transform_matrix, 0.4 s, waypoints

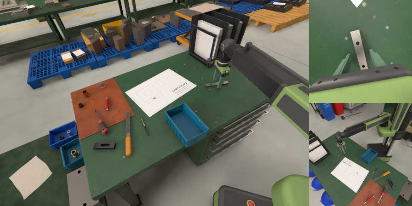R 718 387 17, 0 0 -100, 91 41 0, 59. Camera -117 510 678, 63 26 -73, 29 -95 -8
matrix: -0.413 0.911 0.000 0.718 0.911 0.413 -0.002 0.387 -0.002 -0.001 -1.000 0.017; gripper: 0.059

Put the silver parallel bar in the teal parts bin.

matrix: -0.413 0.911 0.001 0.718 0.911 0.413 -0.003 0.387 -0.003 0.000 -1.000 0.016; gripper: 0.019
